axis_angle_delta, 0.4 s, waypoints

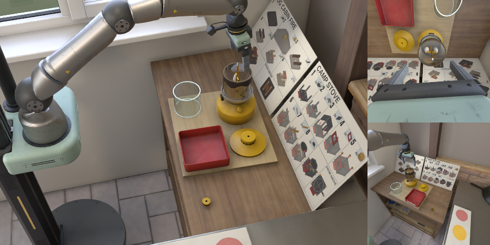R 729 49 1096, 10 1 -99, -10 100 0, 110. Base. Camera 329 -1199 2209, 10 66 -74, 98 -20 -5

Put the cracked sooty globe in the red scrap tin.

position: 0.0 1.1 -1.6; rotation: 0.91 0.35 0.20 0.2
base: 0.0 0.0 0.0
